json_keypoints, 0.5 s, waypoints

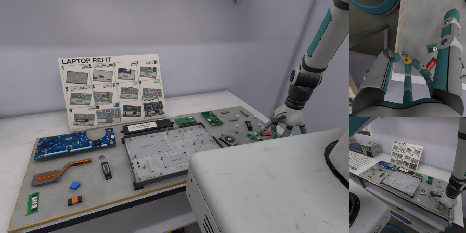R 443 -291 52, 0 -1 -100, 81 -59 1, 18, tips 0 -17 146, 101 -33 139, 10 14 147, -9 14 147, -102 -33 138. Base. Camera -6 292 501, 81 -27 -52, -29 -96 5
{"arm": {"points": [442.2, -289.9, 171.7, 427.1, -279.3, 51.6, 458.1, -301.8, 51.8], "thumb": [0.0, -17.2, 146.4], "index": [101.0, -32.9, 139.2], "middle": [10.0, 14.1, 146.5], "ring": [-9.5, 14.1, 146.7], "little": [-102.1, -33.3, 138.4]}, "base": [0.0, 0.0, 0.000]}

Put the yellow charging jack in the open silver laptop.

{"arm": {"points": [443.2, -290.0, 177.1, 433.0, -282.9, 57.2, 452.5, -296.9, 57.1], "thumb": [0.0, -9.0, 142.5], "index": [98.9, -32.4, 140.8], "middle": [6.5, 8.5, 143.2], "ring": [-5.5, 7.1, 142.7], "little": [-96.2, -31.3, 142.2]}}
